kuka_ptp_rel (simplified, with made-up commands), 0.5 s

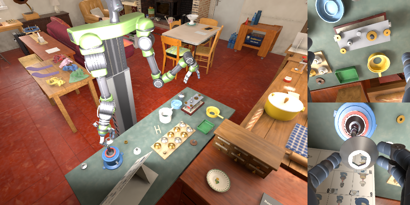R joints 25 -3 137 -26 -102 -151, 374 -406 1021, 0 1 -100, -40 92 1, 51, tips 0 -34 146, 12 35 147, -12 33 147. L joints 35 9 133 -23 -106 -158, 385 480 1067, 0 0 -100, 34 94 0, 126, tips 0 75 145, 12 -74 147, -12 -74 147. Torso joints 666. Base. Camera 1036 -610 1875, -55 51 -66, 70 72 -3

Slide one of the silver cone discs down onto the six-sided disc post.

R: PTP_REL {A1 1.29, A2 -5.74, A3 -6.94, A4 0.19, A5 11.63, A6 5.56}
R: GRIP(36.3)
L: PTP_REL {A1 -0.06, A2 0.00, A3 -0.02, A4 -0.05, A5 0.01, A6 0.03}
